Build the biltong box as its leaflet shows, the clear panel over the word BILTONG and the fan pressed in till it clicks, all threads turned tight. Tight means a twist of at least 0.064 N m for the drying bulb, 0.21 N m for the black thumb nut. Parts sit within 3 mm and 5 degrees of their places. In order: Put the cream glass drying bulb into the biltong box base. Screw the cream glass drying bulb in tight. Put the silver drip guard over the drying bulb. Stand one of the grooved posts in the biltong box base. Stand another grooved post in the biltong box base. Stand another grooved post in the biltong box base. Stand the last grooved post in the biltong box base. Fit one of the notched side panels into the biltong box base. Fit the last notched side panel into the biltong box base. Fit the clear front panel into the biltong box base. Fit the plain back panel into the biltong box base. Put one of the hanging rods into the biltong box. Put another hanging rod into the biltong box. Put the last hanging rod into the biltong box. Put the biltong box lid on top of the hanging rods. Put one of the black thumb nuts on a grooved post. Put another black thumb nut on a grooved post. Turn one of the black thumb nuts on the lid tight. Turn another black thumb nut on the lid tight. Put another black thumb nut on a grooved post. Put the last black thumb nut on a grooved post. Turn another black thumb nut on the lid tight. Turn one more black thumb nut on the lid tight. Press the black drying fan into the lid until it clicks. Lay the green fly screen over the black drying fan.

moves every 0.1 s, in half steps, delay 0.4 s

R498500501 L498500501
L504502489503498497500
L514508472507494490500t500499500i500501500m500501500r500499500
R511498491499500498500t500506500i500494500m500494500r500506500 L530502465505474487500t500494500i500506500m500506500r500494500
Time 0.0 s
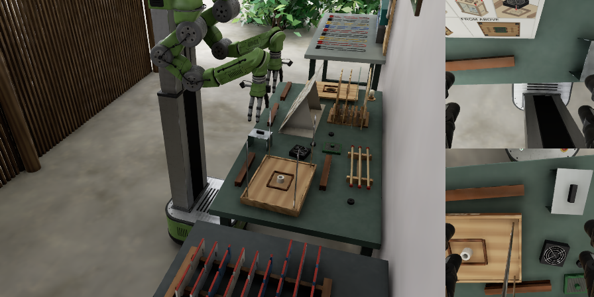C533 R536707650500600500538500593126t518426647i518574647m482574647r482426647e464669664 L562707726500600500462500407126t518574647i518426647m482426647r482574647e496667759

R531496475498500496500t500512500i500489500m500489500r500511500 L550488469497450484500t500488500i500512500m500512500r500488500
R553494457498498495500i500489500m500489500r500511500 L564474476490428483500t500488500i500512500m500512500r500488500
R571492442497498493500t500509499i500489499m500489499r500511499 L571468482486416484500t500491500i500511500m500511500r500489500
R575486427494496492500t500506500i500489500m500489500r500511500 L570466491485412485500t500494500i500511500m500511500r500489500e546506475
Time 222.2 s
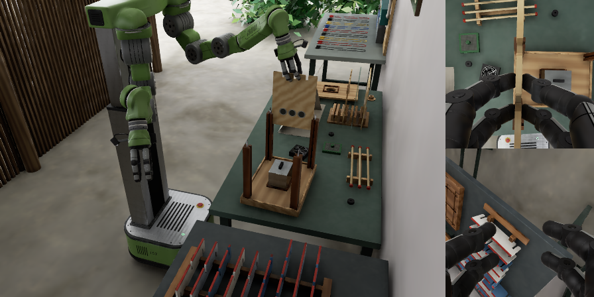C533 R432685502508582443487557581046t518469647i518531647m482531647r482469647e416676601 L570660629532594487460501408000t518506646i518491646m482491645r482506646e499637681

L499594504
L497590505
L497580505
L497568503
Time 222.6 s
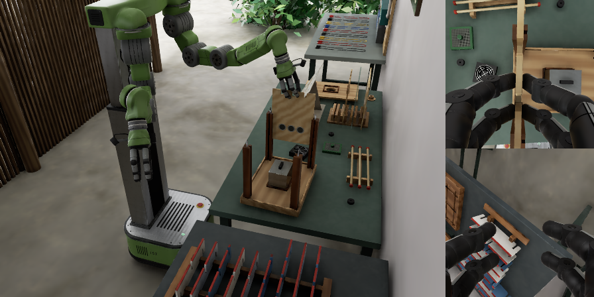C533 R431685502508582443487557581046t518469647i518531647m482531647r482469647e416676601 L570680630532594487460501408000t518506646i518491646m482491645r482506646e497652683

L497550503
L499534502
L499526502
L499522502
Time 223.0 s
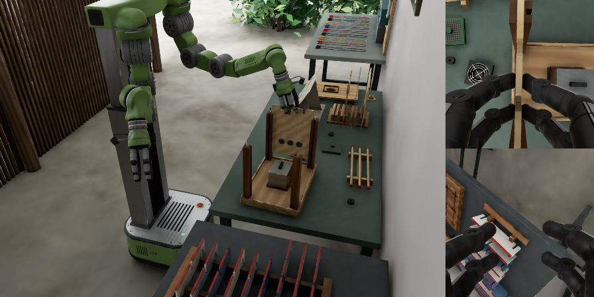C533 R431685502508582443487557581046t518469647i518531647m482531647r482469647e416676601 L570698630532594487460501408000t518506646i518491646m482491645r482506646e494663685

L497514505
hold
Li501543466m501541468r501460470
L499500502
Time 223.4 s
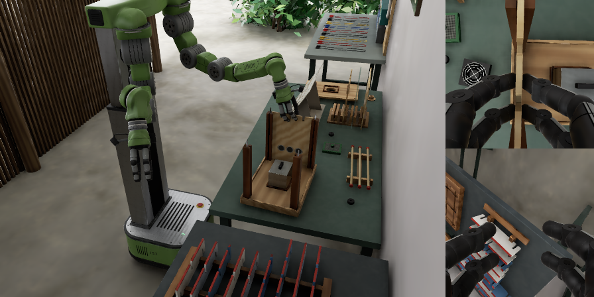C533 R431685502508582443487557581046t518469647i518531647m482531647r482469647e416676601 L570706629532594487460501408000t518506646i518491646m482491645r482506646e493667686

hold
L499498502
L499496502t500478488i501535477m501533479r501468480
Lt500492496i500513494m500513494r500488494
Lt500501500i500500501m500499500r500500501
Lt500501500i500499500r500501500
Lt500501500i500499500m500499500r500501500
Lt500502499i500499499m500499499r500501499
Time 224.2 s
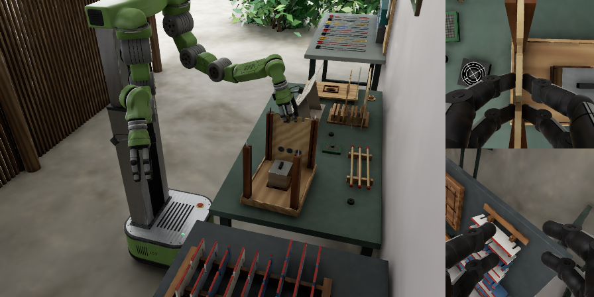C533 R431685502508582443487557581046t518469647i518531647m482531647r482469647e416676601 L570707630532594487460500408000t518506646i518491646m482491645r482507646e493668686

Lt500506499i500495499m500495499r500506499
Lt500512499i500490499m500489500r500512499
Lt500509501i500491500m500490501r500511500
Li500495501m500495501r500507501
Lr500502501
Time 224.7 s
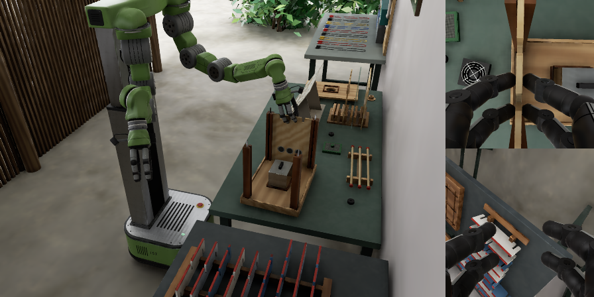C533 R431685502508582443487557581046t518469647i518531647m482531647r482469647e416676601 L570707630532594487460501408006t518510646i518488646m482489646r482510646e493668686

hold
hold
L499476502
L499452502
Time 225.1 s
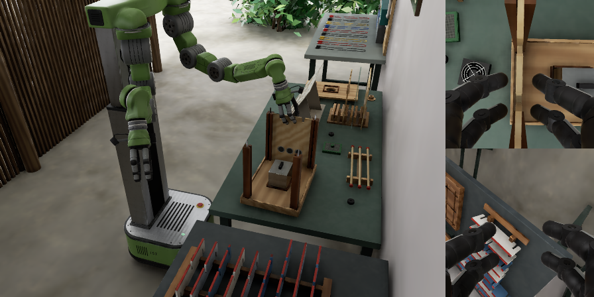C533 R431685502508582443487557581046t518469647i518531647m482531647r482469647e416676601 L570707630532594487460501408024t518520647i518480647m482480646r482520647e493668686

L501422504
L501412512500496500500t500498500i500502500m500502501r500498500
L506422542500484500500t500496499i500507498m500505499r500494498
L514446575500474500500t500499500i500502500m500501500r500498500
L519464596500468502500m500501500
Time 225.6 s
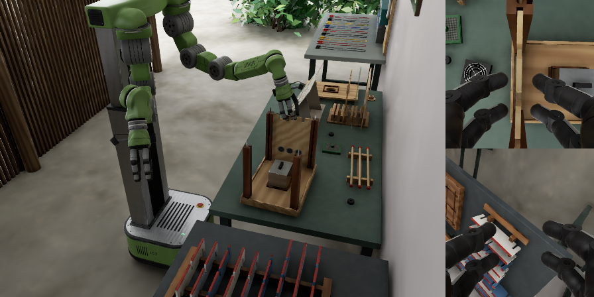C533 R431685502508582443487557581046t518469647i518531647m482531647r482469647e416676601 L570700630532594486460500408024t518520647i518480647m482480646r482520647e493666685

L521472604500464502500
L522478606502462501500
L519480604502462501500i500499500
L519478604502464500500
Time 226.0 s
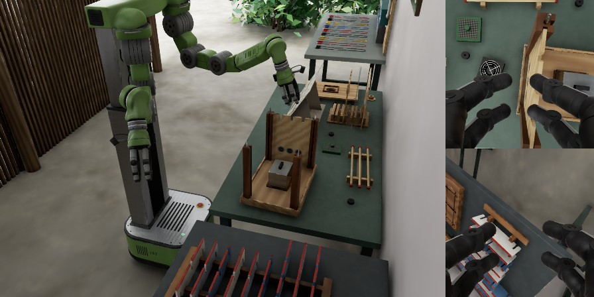C533 R431685502508582443487557581046t518469647i518531647m482531647r482469647e416676601 L572686639534594490471500404018t518517646i518484646m482483646r482517646e495660687

L521478604502464500500
L522478606502462501500
L521478604500462502500
L520478600500464500500
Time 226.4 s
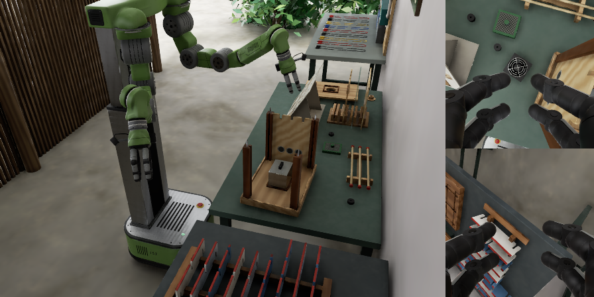C533 R431685502508582443487557581046t518469647i518531647m482531647r482469647e416676601 L577681660534594499497500400020t518518647i518482647m482482647r482518647e496659695

L519480594502466500500
L514484577502474500500
L509488555500482500500
L503494530500490500500
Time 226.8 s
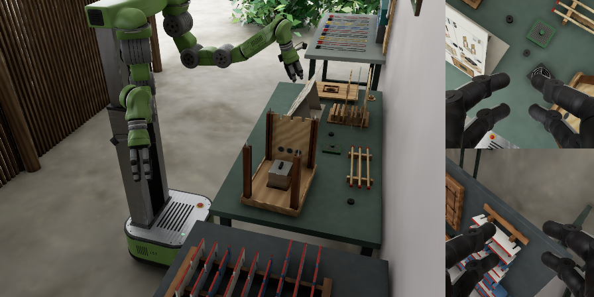C533 R431685502508582443487557581046t518469647i518531647m482531647r482469647e416676601 L582677681533594508522500403020t518518647i518482647m482482647r482518647e499657702

L501496512
hold
hold
hold
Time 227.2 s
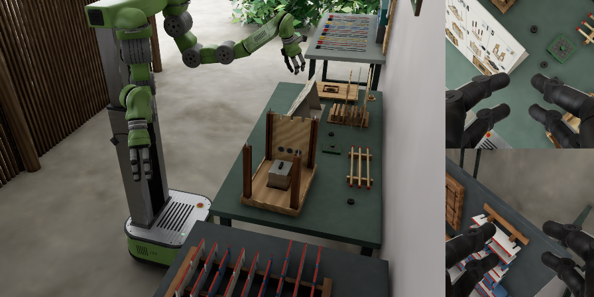C533 R431685502508582443487557581046t518469647i518531647m482531647r482469647e416676601 L585674695532594513539500408020t518518647i518482647m482482647r482518647e501655707

hold
B502500500
B508501500
B517503500
B526504500
L507504502500500502500 B534505500
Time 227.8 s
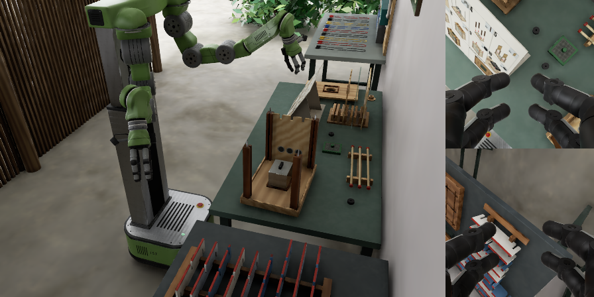C533 R431685502508582443487557581046t518469647i518531647m482531647r482469647e416676601 L585674696531594514539500408020t518518647i518482647m482482647r482518647e502654708

B541506500
L504502501 B548507500
B552508500
B556509500
